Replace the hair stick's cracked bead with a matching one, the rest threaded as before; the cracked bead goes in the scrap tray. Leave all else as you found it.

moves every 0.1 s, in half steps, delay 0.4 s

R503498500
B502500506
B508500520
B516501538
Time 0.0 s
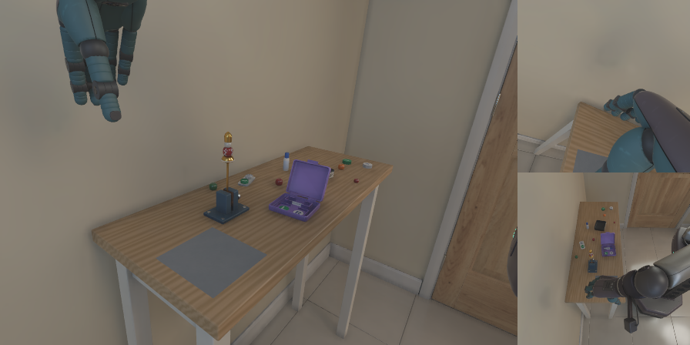C520 R457510328500600500437500577096t515488623i521606624m504606625r487607622l472604602e563440293

B521502552
B523502557
B521501552
B517501540
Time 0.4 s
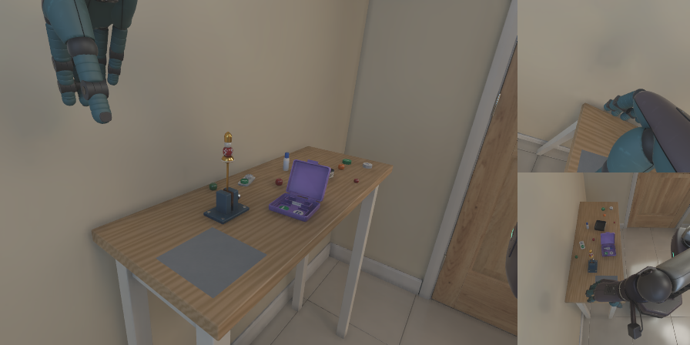C520 R455510321500600500432500574096t515488623i521606624m504606625r487607622l472604602e562440292

B509500523
hold
hold
hold
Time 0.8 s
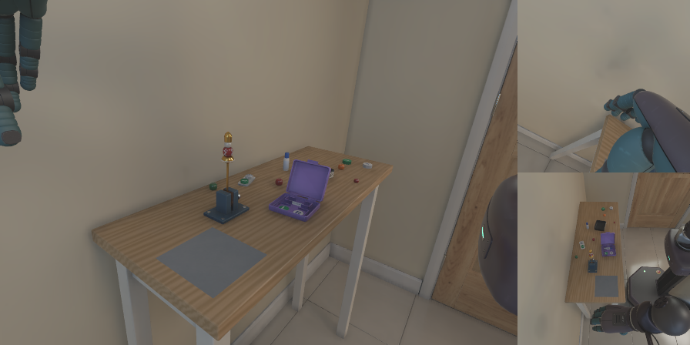C520 R448510301500600500422500562096t515488623i521606624m504606625r487607622l472604602e559440289

hold
hold
hold
hold
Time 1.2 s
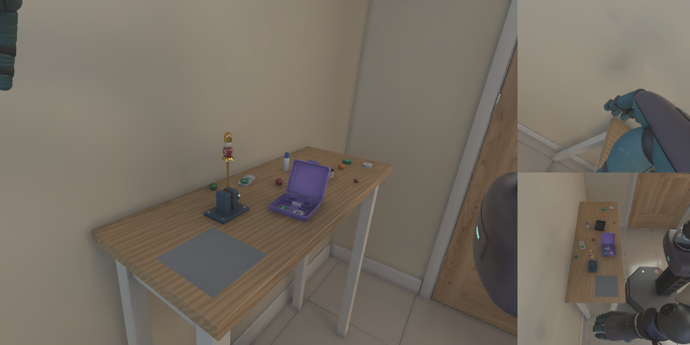C520 R448510299500600500421500561096t515488623i521606624m504606625r487607622l472604602e559440288

hold
Rr500499500
Ri501500500m501500500r500480501l501492504
Ri502500500m502500500r501448487l503463506
Rr502437457l507439486
Ri502500500r502456447l507445457
Rr502484459l505472452
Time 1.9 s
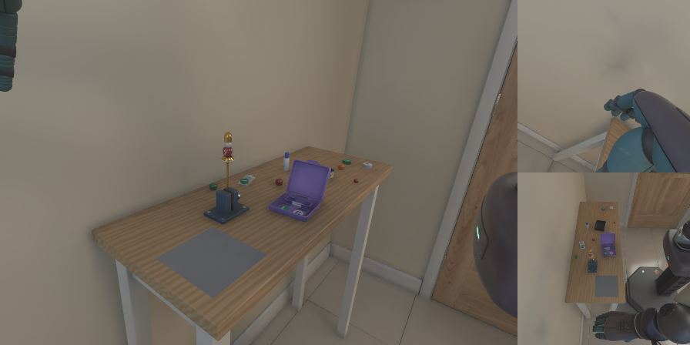C520 R448510299500600500421500561096t515488623i521606624m504606625r487607622l472604602e559440289

Rr501498486l501496471
Rr500500498l500501491
R504498505t500505501i500493501m500494500r500501497l500500497
R512500527500502500500t500512501i500485501m500488500
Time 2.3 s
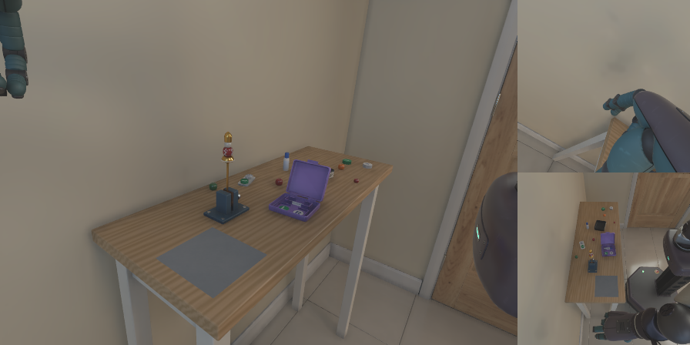C520 R448510300500600500421500561096t515488623i523605624m506606625r489541585l478543590e559440289

R524502553500504500500t500512501i500486501m500488500l500500499
R534502581500508500500t500513500i500489500m500488500r500500499
R541504599500512500500t500512500i500489500m500488500
R545504606500518500500t500513500i500489500m500488500
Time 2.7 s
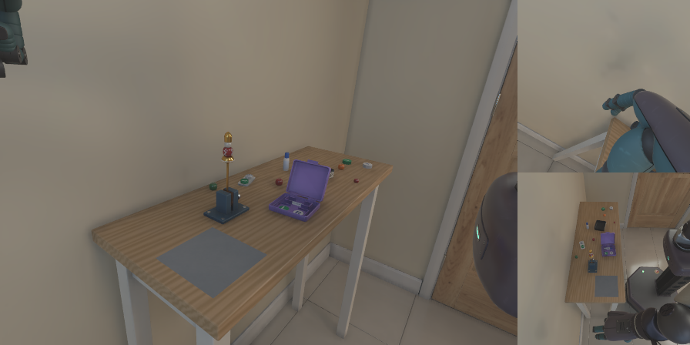C520 R448510300500600500421500561096t515490624i524601625m506603625r490540568l479539560e559440289

R545504609500522500500t500513500i500489500m500488500
R546504608500522500500t500511500i500488500m501488500
R546504610500522500500t500510500i500493500m501488500
R546506610500522500500t500508500i500494500m500495500
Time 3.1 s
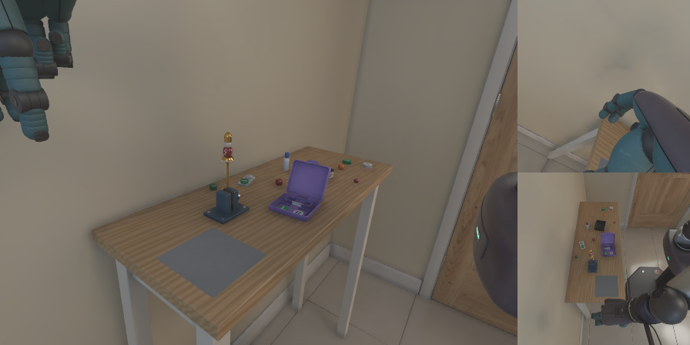C520 R453511313500600500424500565064t515507624i524584626m506587625r490540566l479539560e562436293

R546504610500524500500t500502500i500497500m500495500
R546506608500524500500t500503500
R545504609501524502500i500497499m500497499
R545504609501524502500t500508499i499495499m500496499r500500498l500500498
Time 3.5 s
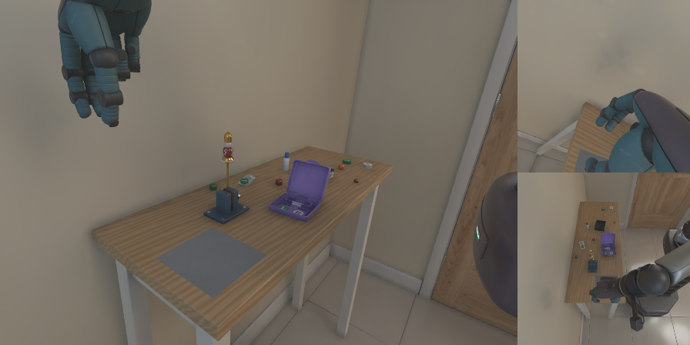C520 R460512329500600500432500573039t515519624i524573626m507574625r490540566l479539560e564433296

R546504610500524500500t500501500i500500499m499500500r500499500l500501500
R546504610500522500500i500502500m500501500l500500501
R546506610502522499500m500502501r500500501l500500501
R545504609502522499500i500501501
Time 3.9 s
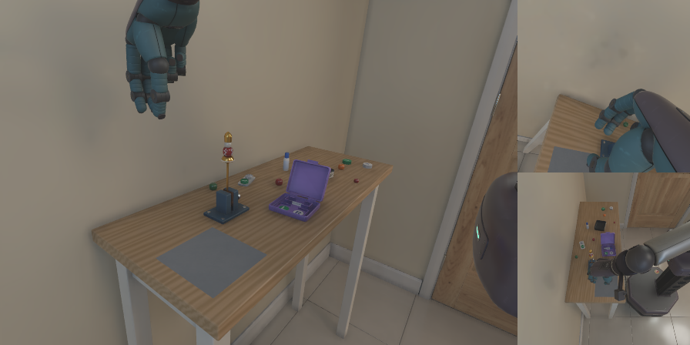C520 R468513350500600500444500583030t515524624i524569625m506569625r490540566l479539560e565431301

R546504608500524500500e478506521
R546504608500522500500
R546506608500518500500
R541504599501512502500
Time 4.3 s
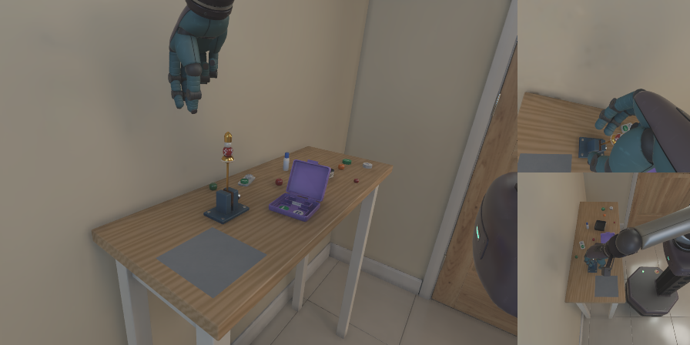C520 R475514368500600500456500590030t515525624i524569625m506570625r490540566l479539560e563431306

R534504581501508502500
R523500552
hold
R506498508
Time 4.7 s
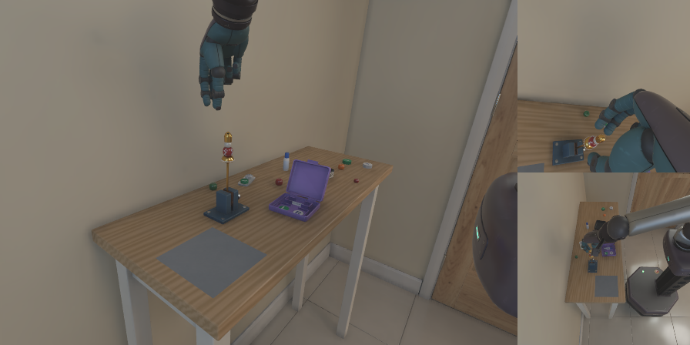C520 R483515386500600500467501594030t515524624i524569626m506570626r490540566l478539560e559431311

hold
hold
hold
hold
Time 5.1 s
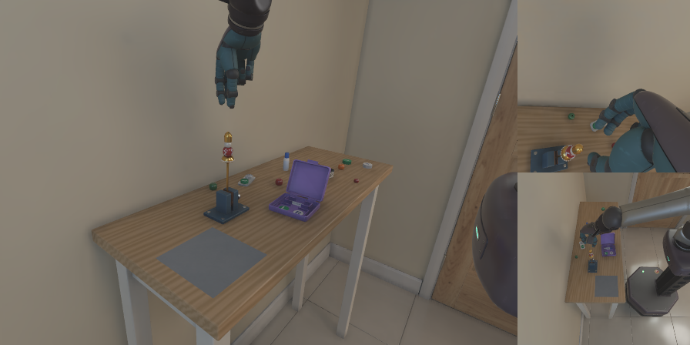C520 R486515395500600500469500595030t515524624i524569626m506570626r490540566l478539560e559431314

R506498500
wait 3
R503514500500534500500t500501500i500499500m500499500
R502528499500570500500t500506499i500497499m500497499r500500499l500500499
R499540498500602500500t500501500i500499500m500499500r499500500l501500500
R499540498500618500500t500504499i500497499m500497499r500500499
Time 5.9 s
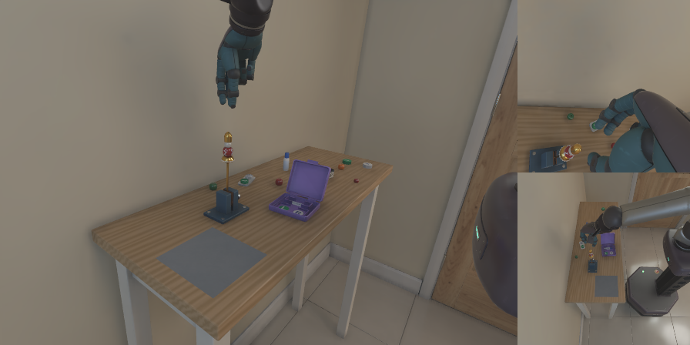C520 R486515395500600500469500595030t515524624i524569626m506570626r490540566l478539560e559431314

R500540500500626500500t500499500i500500501m500499500r500500501
R503542500500628500500
R503542500500626500500i500501500m500501500
R504542502499620498500
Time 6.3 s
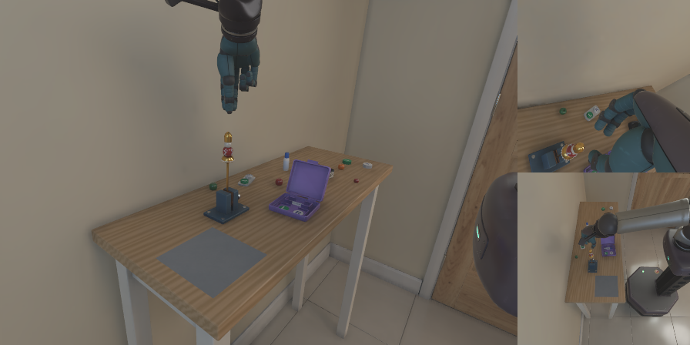C520 R486520395500600500509500600025t515527624i524568625m506568625r490540566l479539559e544443307

R506540500499590498500
R506536500499558498500
R504522499499528498500
hold
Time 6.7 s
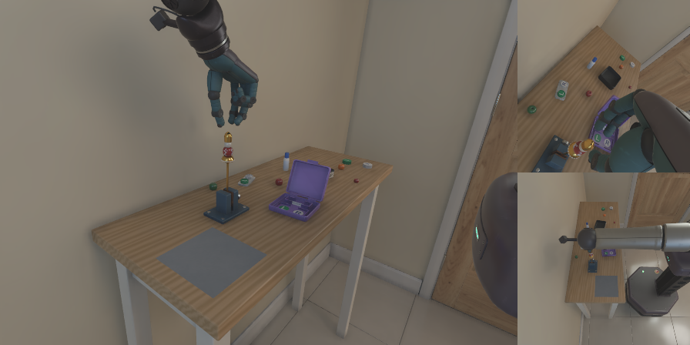C520 R486527395499600501574500568025t515527624i524567626m506567625r490540567l479539560e528461313

R503502500498504501500
hold
hold
R504498502
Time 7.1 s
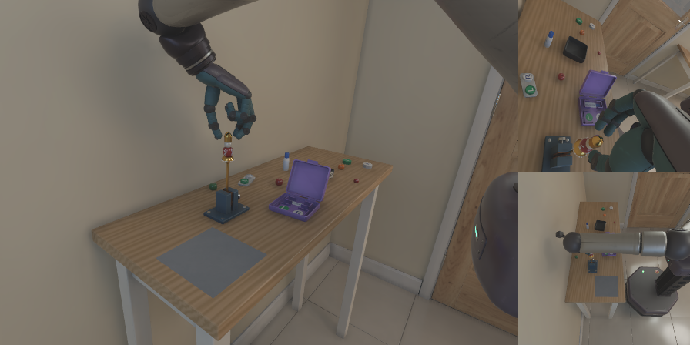C520 R486532395501600501592499540026t515527624i524567625m506568625r490540567l479539560e524467319

hold
Rt500504500i500496500m500496500
R503500503
Ri500496500m500496500
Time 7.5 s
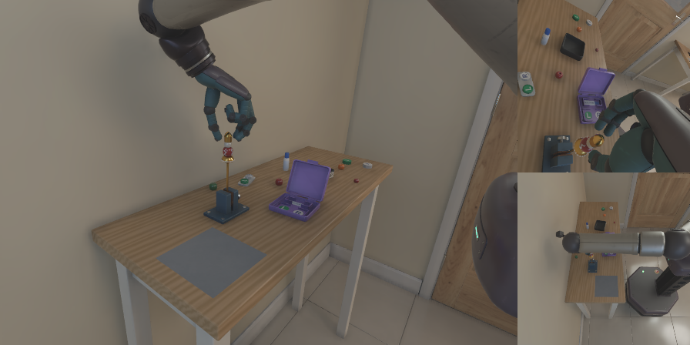C520 R486533395500600500592500538026t515527624i524567625m506568625r490540567l479539560e523467320

R501500502500498500500t500503500i500496500m500496500
R501500502500496500500t500503500i500496500m500496500
R503500500500492500500i500496500m500496500
R503500500500480500500t500503500i500496500m500496500
R503498500500444500500t500498500i500496500m500496500
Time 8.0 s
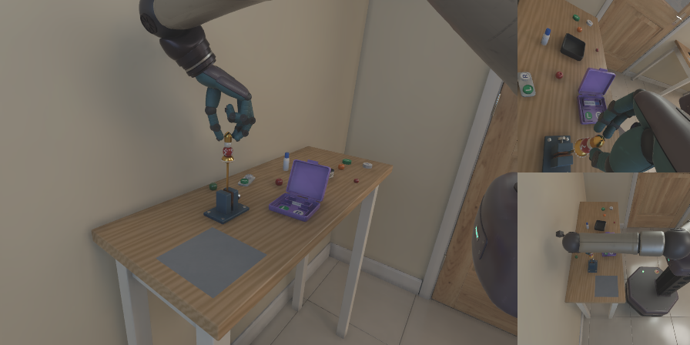C520 R486533395500600500592500538018t515531624i524563625m506564625r490540567l479539560e523467320

R503498500500406500500i500495500m500495500
R504496499501378502500t500505499i500498499m500498499r500500499e565424422
R503498497501366502500t501513497i499496498m500496498r500500497l500500498
R503498497500362500500t502518495i498494497m500494496l500500497
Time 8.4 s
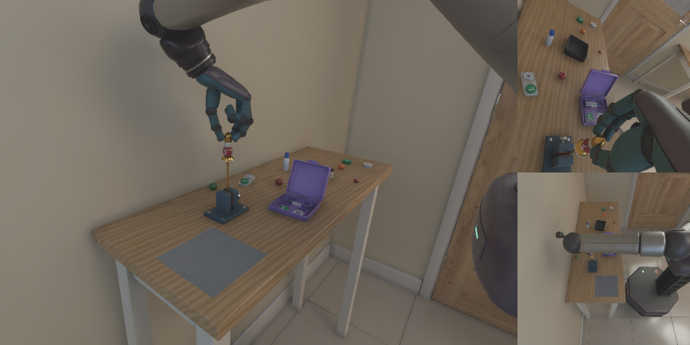C520 R486533395500600500589500546011t515533624i524559625m506559625r490540567l479539560e525466317

R504498499502360499500t501516495i498493497r500500497
R506498500501360502500i498491497m499492496r500500497l501500497
R506498500501364502500r500500497
R506498500501382502500t501515495r500500497l501501498
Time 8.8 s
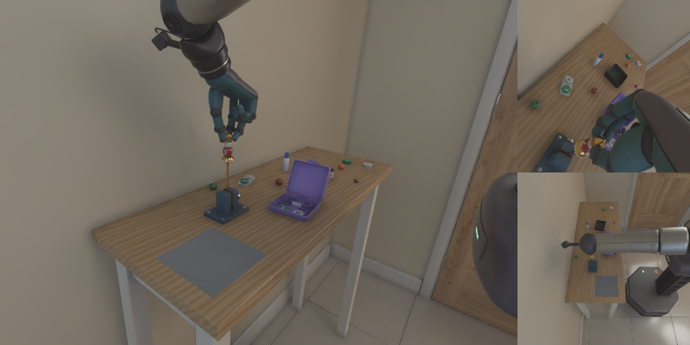C520 R486533395500600499541501591009t516534624i524558625m506558625r490540565l479539559e537451307

R504498499503400503500t500515495r500500497l500500498
R504498499501414502500e575454617
R506498500501420502500m500493497r500501497l500500498e568470615
R506498500501424502500e564482613
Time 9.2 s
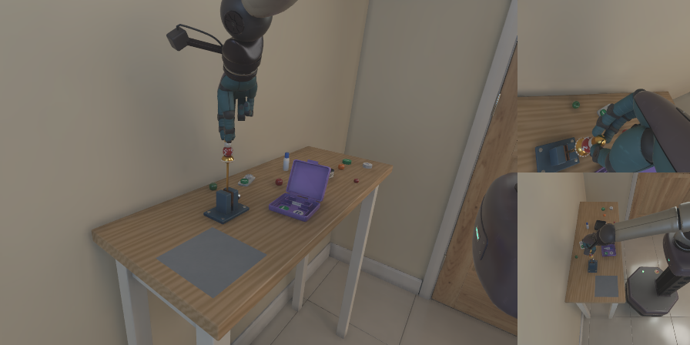C520 R486533395501600499463502593007t516534624i523557625m506557624r490540561l479539555e554433320

R506496500500426503500e560492612
R504496502498426501500r499501499l500501499
R504498502498416501500e550514612
R504496502498404501500
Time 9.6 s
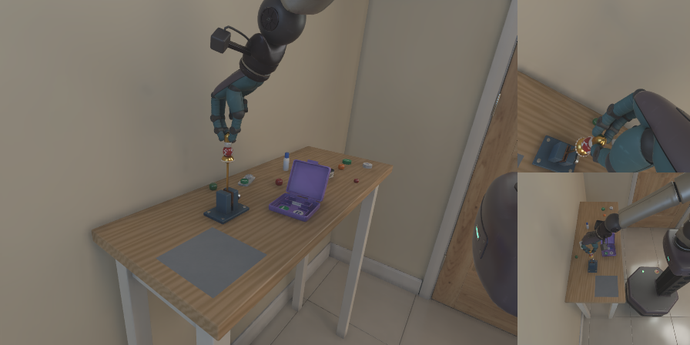C520 R486533395501600500422501563007t515535624i523557625m505557625r490540558l479540553e566427339

R504496502497392503500r500501499l500501499
R504496502497380503500
R503496503497370503500
R503496503497364503500
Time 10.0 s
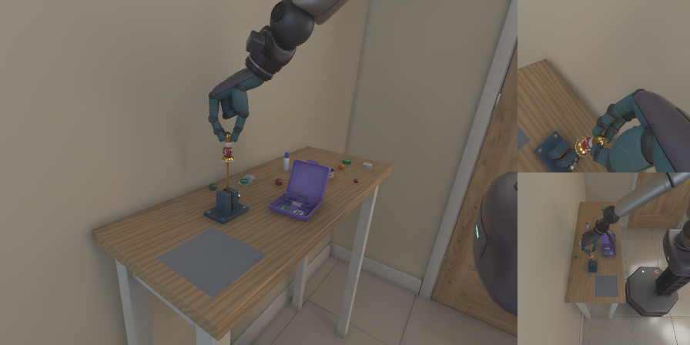C520 R486533395502600501402501522007t515535624i524558625m506557625r490541557l478541552e574429357

R503496503497362503500e447586586
R503496503498362501500
R501498502499364498500
R501498502499372498500
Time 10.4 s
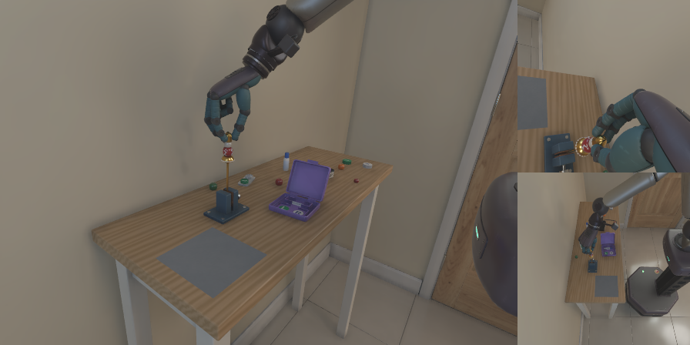C520 R486533395501600501412501453007t515535624i523557625m506557625r490542556l478542551e574438375

R501498502499388498500
R503496500499426498500
hold
hold
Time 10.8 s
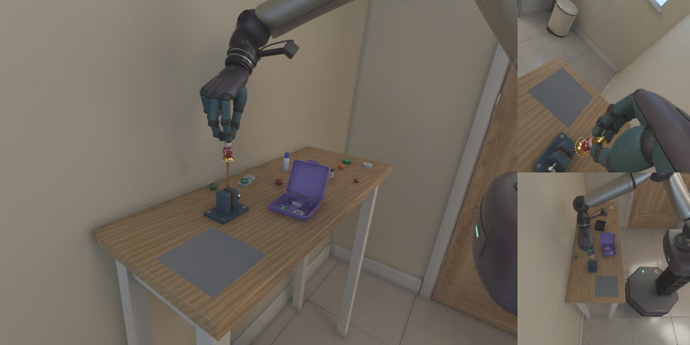C520 R486533395500600501472500404007t515535624i523557625m506557625r490542556l478542551e562453385

Rt500512496i499493497m500494497r500501499
R503498500t499510497i499494498m500495498
Rt499509497i499495498
R503498500500502500500t500504499i499498499m500498499
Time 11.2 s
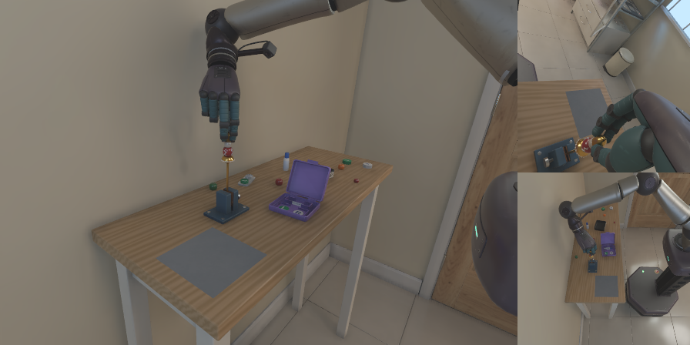C520 R486533395500600500513500401007t515535624i523557625m506557625r490542556l478542551e556460386

Rt501500500i500501500m500500499r500499500
R503498500501508502500t501498500i500503500m500502500
R503498500501514502500t501495500i500504500m500504500
R503498500500544500500t500494500i500507500m500506500r500499504l500499501
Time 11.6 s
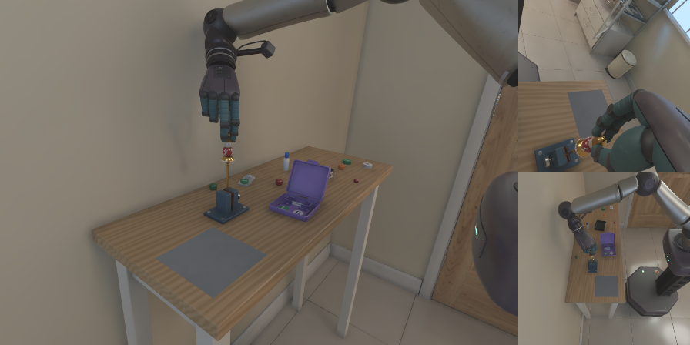C520 R486533395500600500513500401008t514535624i524557625m506558625r490543556l478542551e555460385

R502498499500584500500t500496500m500506500l501498505
R504498499500616500500i500503500m501503500r500499507l500499504
R504496499500632500500l500499503
R504496499498638501500r500499503l500500502
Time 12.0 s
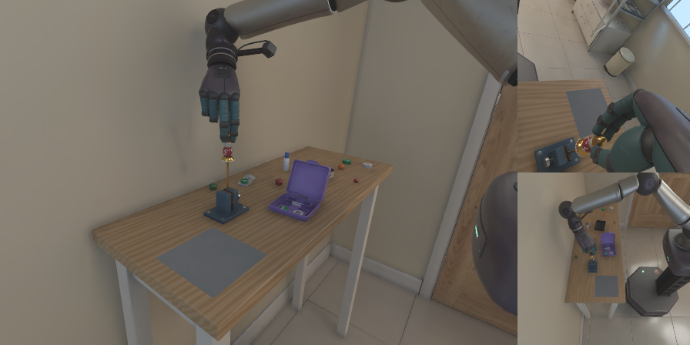C520 R486533396500600500507500400015t515531624i524561625m506561625r490542556l478542551e557458386

R504498499500640503500r500500502
R504498499501640502500r500500502l501500502
R504500499501638502500r500500502e523424391
R504498499501628502500r500500502l500500502
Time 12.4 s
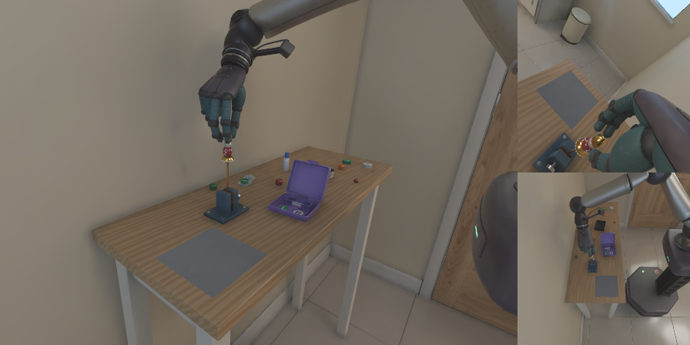C520 R486533395501600500446501416022t515528624i524565625m506566625r490540563l478540555e570444381

R504498499501612502500l500500502
R503496500501600502500
R502496499501590502500e462478393
R502496499501582502500
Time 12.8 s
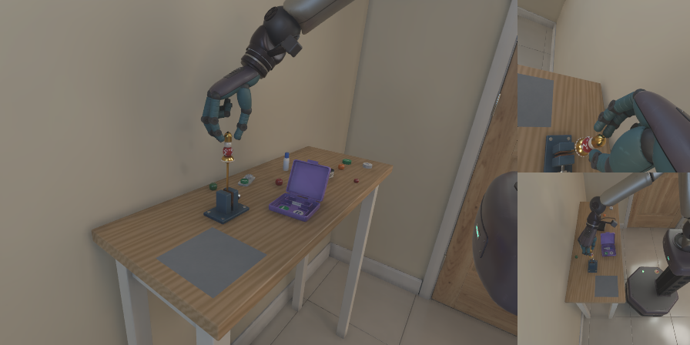C520 R486533395501600500402501480022t515528624i524565625m507565625r490540565l479540557e576431365

R500496497501578502500e447498390
R500496497503576500500
R499496498503580500500e434520381
R499494498503584500500
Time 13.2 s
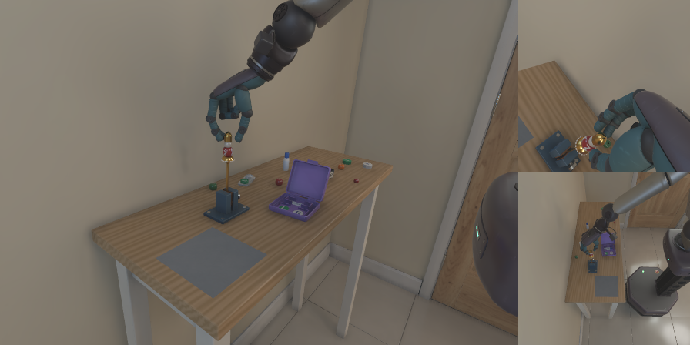C520 R487534395501600499407501538022t515528624i524565625m507565625r490540566l479540559e570427347

R498494501503592500500
R498494501504606499500e411570373
R500494500504620499500
R500494500504632499500
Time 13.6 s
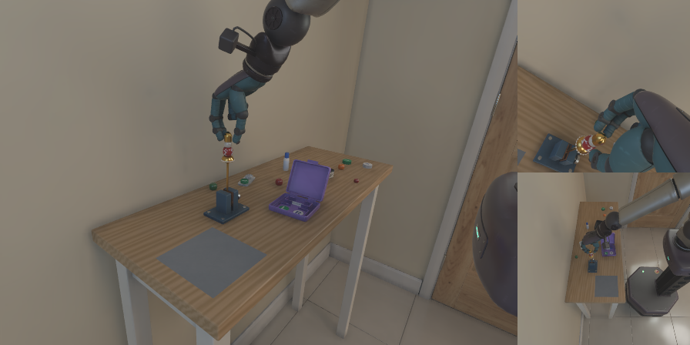C520 R487534395500600498433502575022t515528624i524565625m507565625r490540566l479540559e560429329

R500494500503636497500
R499496498502638499500
R500498497500638497500
R502500496500634497500
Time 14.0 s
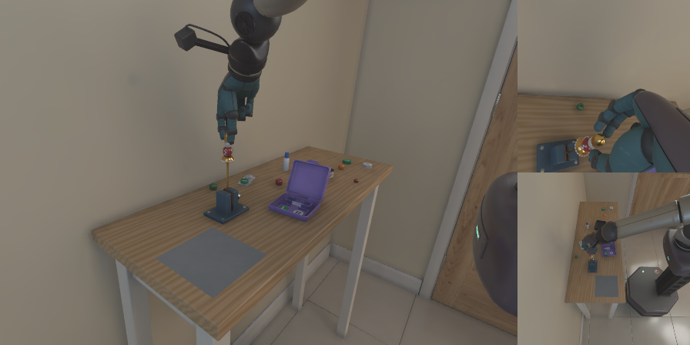C520 R486533395500600499490501599022t515528624i524565625m507565625r490540566l479540559e544442310

R503500497500622497500
R503502497499586498500
R503500497499546498500
hold
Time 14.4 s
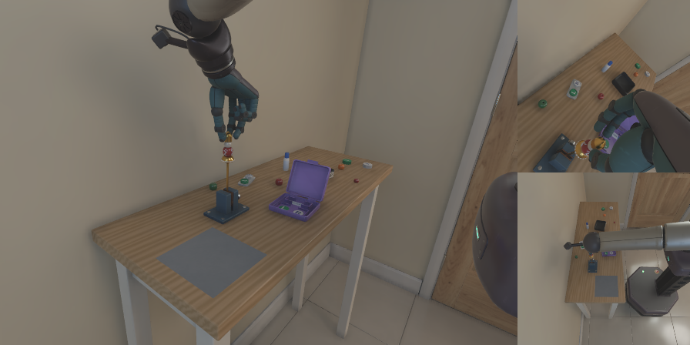C520 R486533396499600500564501577022t515528624i524565625m507565625r490540566l479540559e529459312

hold
R504498499499502498500
hold
hold
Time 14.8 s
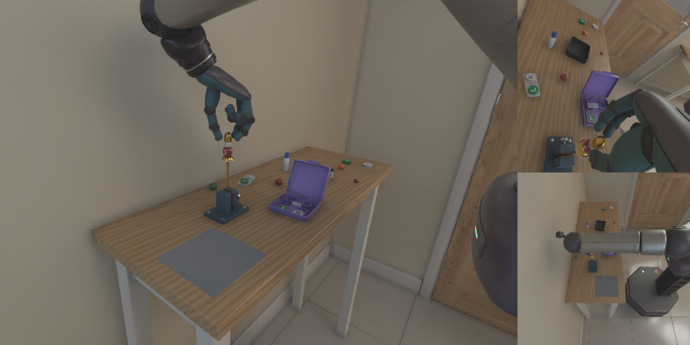C520 R486533395500600501592500540022t515528624i524565625m507565625r490540566l479540559e524466320

R503500500
hold
hold
hold
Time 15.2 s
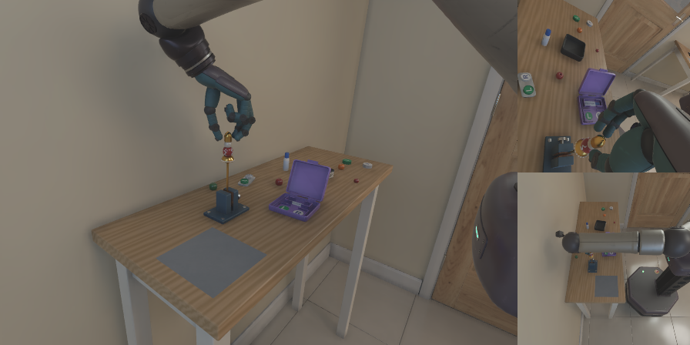C520 R486533395501600500592499538022t515528624i524565625m507565625r490540566l479540559e524466321

hold
R503500500498498501500t500504500i500496500m500495500
R503500500498496501500
R503498500500490500500i500495500m500495500
R503498500500480500500t500503500i500495500m500495500
R502498499501444502500t500503500i500495500m500495500
R502498499501406502500t500503500i500495500m500495500
